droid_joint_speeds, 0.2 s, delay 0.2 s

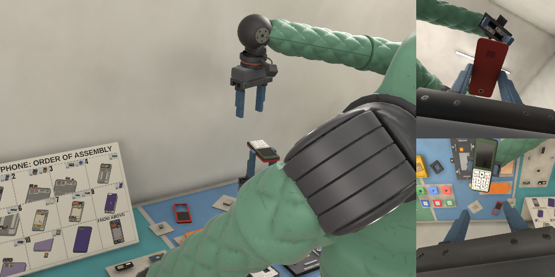R joints 69 58 -65 125 85 -103 70, 628 -264 424, -1 0 -100, 10 100 0, 62. L joints 41 3 -87 78 -138 -99 129, 561 -248 323, 0 0 100, 46 89 0, 48. Torso joints 880. Base. Camera -190 804 942, 61 -68 -41, -73 -68 4

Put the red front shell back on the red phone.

[-0.03, -0.06, -0.05, -0.18, -0.08, 0.06, -0.88, 0.43, 0.00, 0.00, 0.00, 0.00, 0.00, 0.00, 0.00, 0.66, 0.000, 0.000, 0.000, 0.00]
